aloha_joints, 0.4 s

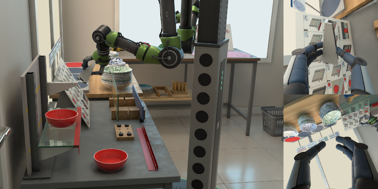R joints 86 -6 139 55 -107 -146, 274 -431 365, 64 55 -53, -46 83 31, 25, tips 0 -22 145, 12 21 146, -12 20 146. L joints 8 -15 125 20 -106 -1, 461 190 191, 71 -23 -67, -70 -22 -68, 26, tips 0 18 144, 12 -24 146, -12 -26 146. Torso joints 736. Base. Camera -473 1778 591, 36 -89 -28, -92 -38 2
[0.133, -0.263, 2.182, 0.348, -1.850, -0.018, 0.21, 0.000, 0.018, 0.144, 0.012, -0.024, 0.146, -0.012, -0.026, 0.146, 1.506, -0.105, 2.424, 0.952, -1.869, -2.557, 0.20, 0.000, -0.022, 0.145, 0.012, 0.021, 0.146, -0.012, 0.020, 0.146, 0.736, 0.000, 0.000, 0.000]

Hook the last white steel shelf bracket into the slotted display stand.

[0.245, -0.289, 2.240, 0.408, -1.832, -0.242, 0.09, 0.000, -0.004, 0.134, 0.012, -0.003, 0.138, -0.012, -0.006, 0.139, 1.507, -0.105, 2.425, 0.952, -1.869, -2.557, 0.20, 0.000, -0.022, 0.145, 0.012, 0.021, 0.146, -0.012, 0.020, 0.146, 0.736, 0.000, 0.000, -0.001]
